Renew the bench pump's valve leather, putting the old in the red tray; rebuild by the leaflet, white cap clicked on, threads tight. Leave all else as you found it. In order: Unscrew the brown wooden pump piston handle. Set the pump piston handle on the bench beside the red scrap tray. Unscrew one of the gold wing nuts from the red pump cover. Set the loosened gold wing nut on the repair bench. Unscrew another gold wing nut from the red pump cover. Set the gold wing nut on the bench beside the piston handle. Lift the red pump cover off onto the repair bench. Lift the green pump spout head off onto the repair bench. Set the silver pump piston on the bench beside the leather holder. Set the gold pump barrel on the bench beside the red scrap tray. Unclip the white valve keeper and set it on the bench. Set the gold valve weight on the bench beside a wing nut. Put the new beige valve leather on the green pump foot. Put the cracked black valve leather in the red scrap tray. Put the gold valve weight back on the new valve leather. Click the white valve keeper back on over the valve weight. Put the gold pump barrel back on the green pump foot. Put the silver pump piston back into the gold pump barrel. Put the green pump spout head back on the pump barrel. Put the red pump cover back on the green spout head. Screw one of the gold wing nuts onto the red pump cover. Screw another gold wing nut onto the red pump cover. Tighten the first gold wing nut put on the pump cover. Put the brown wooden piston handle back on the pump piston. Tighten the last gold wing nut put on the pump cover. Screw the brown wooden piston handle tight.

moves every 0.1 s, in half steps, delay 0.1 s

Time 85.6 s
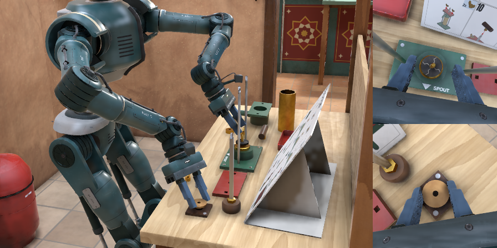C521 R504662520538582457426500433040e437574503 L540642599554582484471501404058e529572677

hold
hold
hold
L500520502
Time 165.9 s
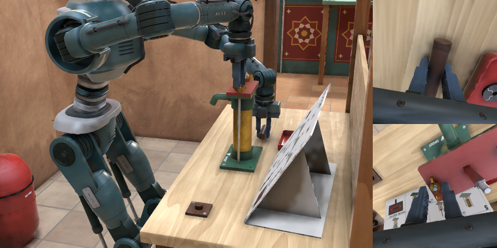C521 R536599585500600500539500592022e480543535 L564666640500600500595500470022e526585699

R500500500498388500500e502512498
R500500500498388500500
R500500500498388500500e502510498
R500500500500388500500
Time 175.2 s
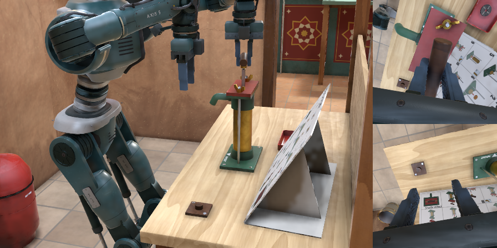C521 R498588546500600500527500596053e437546504 L540588599500600500599500487022e526546672

L502502500500500500540
L502502500500500500540
L500502500500500500540
L500500500500500500540
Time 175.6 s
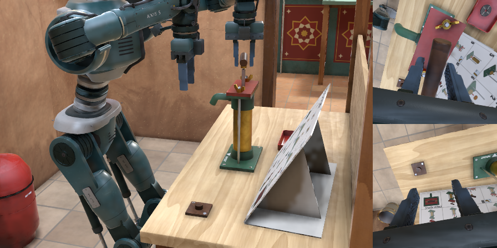C521 R498588546500600500527500596053e437546504 L541589599500600501599500487043e526546671

L500498500500500500533
hold
hold
hold
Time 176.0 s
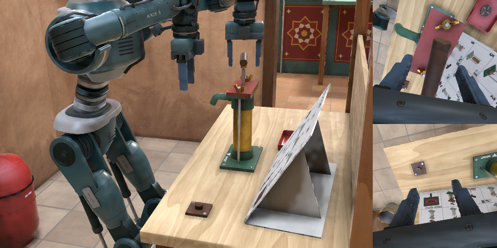C521 R498588546500600500527500596053e437546504 L541589599500600501599500487074e526546671

hold
L521492520500498500500
L550482546500494500500
R500500502 L571482546498492500500
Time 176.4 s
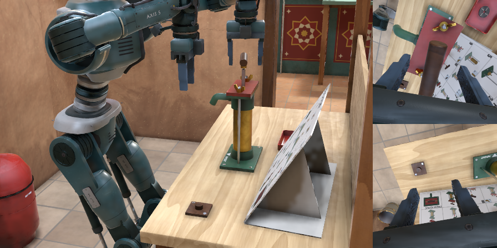C521 R498588545500600500527500596053e437546504 L543587602500600501599500488076e526546672

L574492520498494500500
L559498477500494500500
L543502445502494500500
L511502429500494500500
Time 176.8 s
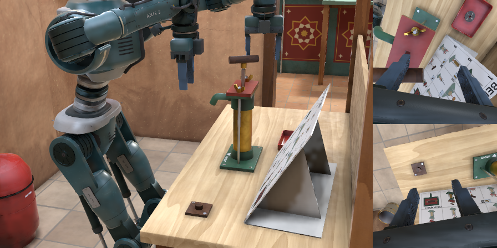C521 R498588546500600500527500596053e437546504 L558586602499600500600501493076e525546667

L481502427498494498500e475490430
L453500446498494498500e486490467
L435500478500494500500e502494509
L439500519500494500500
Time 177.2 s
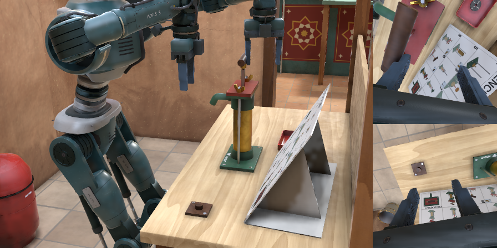C521 R498588546500600500527500596053e437546504 L552586592500600500600500496075e522545658

L454500552500494500500
L484500574500494502500
L514500578500494502500
L542500559500494502500
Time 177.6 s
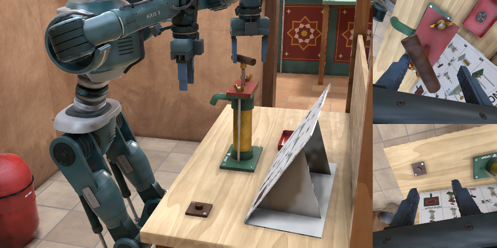C521 R498588546500600500527500596053e437546504 L545586602500600500600500501076e526545671

L562502528502494500500
L563502488502494500500
L550502452502494500500
L521502431500494500500
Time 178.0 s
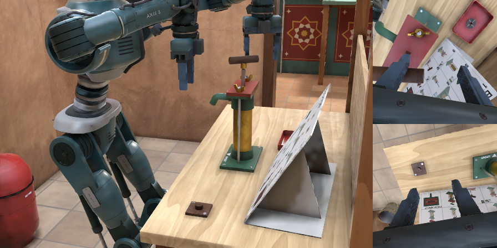C521 R498588546500600500527500596053e437546504 L556586605499600500600501505076e527546674

L492500425498494498500e474492424
L460500444498494498500
L438498472500494498500
L437500511498494500500
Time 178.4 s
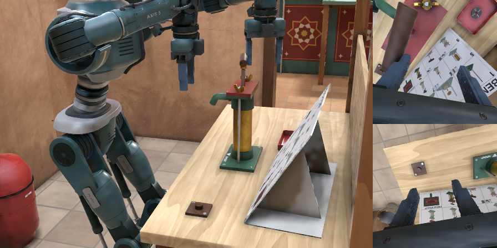C521 R498588546500600500527500596053e437546504 L551586593500600501600500510075e523545661

L448500547498494500500
L476500573500494502500
L505500580502494502500e516498578
L537500562502494502500
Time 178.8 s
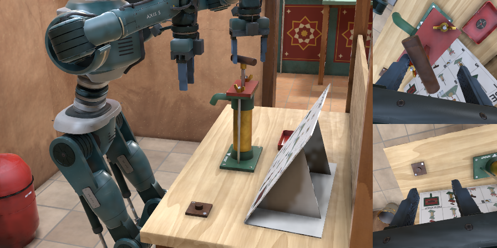C521 R498588546500600500527500596053e437546504 L545586603500600500599500513076e526546672

L561500534502494500500
L566502496502494500500
L554502459500494500500
L525502433500494500500
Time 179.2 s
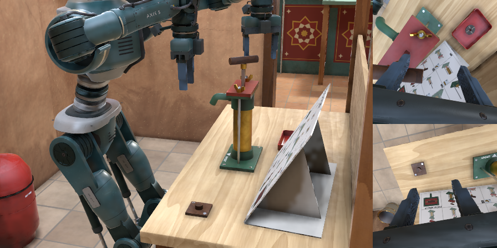C521 R498588546500600500527500596053e437546504 L555586607499600500598501518076e527546676

L500502425500494498500
L469502439500494498500
L442500465498494498500
L434500504498494500500e511494541
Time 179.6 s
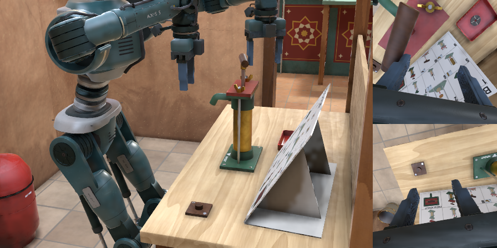C521 R498588546500600500527500596053e437546504 L552587594500600501598500522075e524546662

L443500544498494500500e519492571
L469500569500494500500e519496583
L497498579500494502500e515502580
L531498565500494502500e510502555
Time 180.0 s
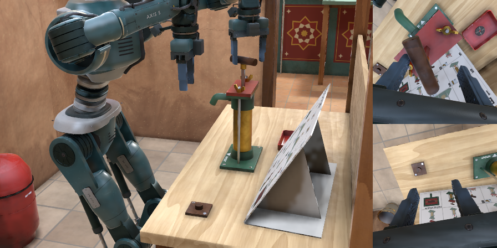C521 R498588546500600500527500596053e437546504 L545587605501600500596499526076e527545677

L556500539502494502500
L565502500502494500500
L558502462500494500500
L535502435500494500500
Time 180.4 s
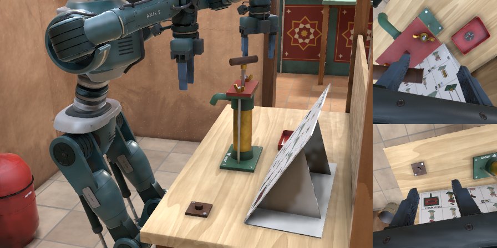C521 R498588546500600500527500596053e437546504 L554587609500600500595500530076e527546678

L506502426500494498500
L473502438500494498500
L446500463500494498500
L435500500498494500500e508492532
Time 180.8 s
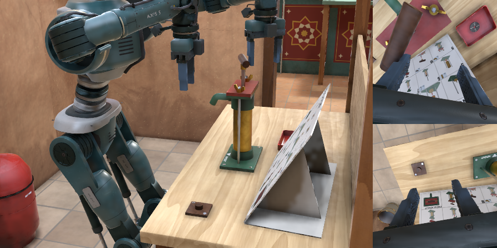C521 R498588546500600500527500596053e437546504 L554587596500600501594500534075e524546663

L438498537498494500500
L463498564500494500500
L491498571500496502500
L495502528500496502500
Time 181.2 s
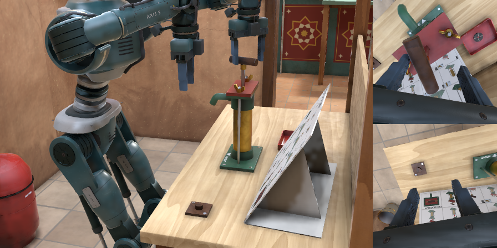C521 R498588546500600500527500596053e437546504 L544587604501600500593499538076e526545674

L478504465
L472502444
L484500466
hold
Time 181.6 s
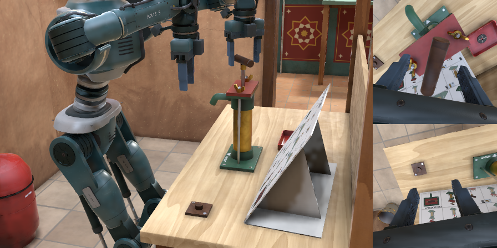C521 R498588545500600500527500596053e437546504 L540587599500600500592500539076e526546673

hold
hold
hold
L500500500500500500474
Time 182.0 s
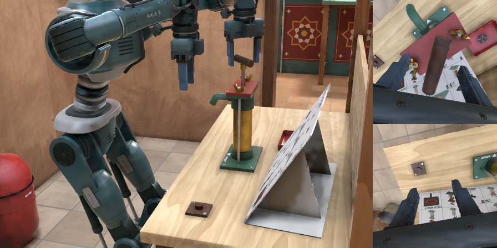C521 R498588546500600500527500596053e437546504 L540587599500600500592500539076e526546672

hold
hold
hold
hold
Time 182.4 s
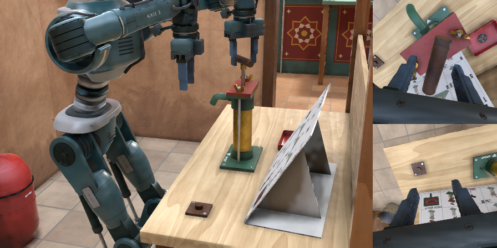C521 R498588546500600500527500596053e437546504 L540587599500600500592500539052e526546672

hold
L500500500500512500500
L500500500500550500500e500500500
L500500500502584500500
